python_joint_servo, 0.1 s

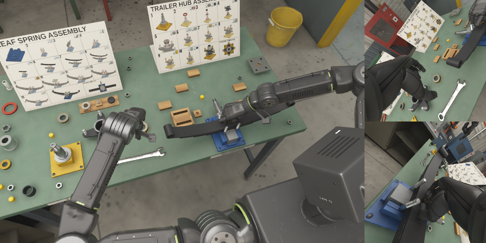R joints 103 36 -123 112 94 -23 -14, 458 -29 85, 11 3 -99, 14 99 4, 11, tips 14 23 91, 14 56 92, 5 37 62, -8 34 55, -18 33 50. L joints 117 85 -105 122 90 -62 14, 453 309 233, 0 0 -100, -90 43 0, 38, tips 13 -5 104, 12 -74 105, 6 -37 62, -8 -34 55, -18 -33 50. Torso joints 706. Base. Camera 46 322 988, 45 -17 -88, -30 -95 3
right.servo_j([1.799, 0.632, -2.145, 1.952, 1.644, -0.401, -0.245])
right.gripper.move(0.011)
right.move_thumb(0.014, 0.023, 0.091)
right.move_index(0.014, 0.056, 0.092)
right.move_middle(0.005, 0.037, 0.062)
right.move_ring(-0.008, 0.034, 0.055)
right.move_little(-0.018, 0.033, 0.050)
left.servo_j([2.039, 1.484, -1.839, 2.134, 1.568, -1.085, 0.237])
left.gripper.move(0.038)
left.move_thumb(0.013, -0.005, 0.104)
left.move_index(0.012, -0.074, 0.105)
left.move_middle(0.006, -0.037, 0.062)
left.move_ring(-0.008, -0.034, 0.055)
left.move_little(-0.018, -0.033, 0.050)
torso.move(0.706)
base.move(0.000, 0.000, 0.000)

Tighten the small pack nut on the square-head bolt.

right.servo_j([1.710, 0.656, -2.029, 1.896, 1.857, -0.521, -0.661])
right.move_index(0.014, 0.056, 0.091)
right.move_ring(-0.008, 0.034, 0.056)
left.move_thumb(0.013, -0.004, 0.104)
left.move_index(0.013, -0.075, 0.105)
left.move_middle(0.006, -0.036, 0.061)
left.move_ring(-0.008, -0.034, 0.054)
